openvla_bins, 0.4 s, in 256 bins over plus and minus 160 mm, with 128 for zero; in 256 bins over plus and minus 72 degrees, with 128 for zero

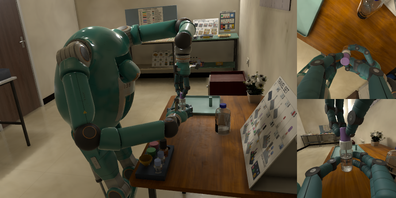R 154 43 1186, 33 -29 90, 94 5 -33, 24, tips 0 -21 144, 12 21 146, -12 21 146. L 154 -26 1168, 4 94 35, 32 32 -89, 11, tips 0 14 144, 12 -15 146, -12 -14 146. Base. Camera 587, -8 -94 -34

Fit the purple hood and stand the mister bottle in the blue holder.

128 128 128 128 128 128 20 128 128 128 128 128 128 128 128 128 127 117 124 128 128 128 0 128 128 128 128 128 128 128 128 128 128 128 128
